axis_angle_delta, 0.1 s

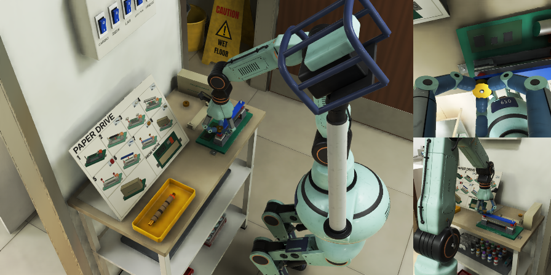R 356 4 80, 0 0 -100, -77 -63 0, 20, tips 0 -19 132, 16 8 132, -16 8 132. Base. Camera -7 1120 1272, 24 -65 -72, -94 -34 0

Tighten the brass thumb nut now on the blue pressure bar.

rotation: 0.00 0.00 -1.00 21.2; gripper: 0.5; thumb: 0.0 0.7 -0.4; index: -1.3 -0.5 -0.8; middle: 1.1 -0.6 -0.7
base: 0.0 0.0 0.0
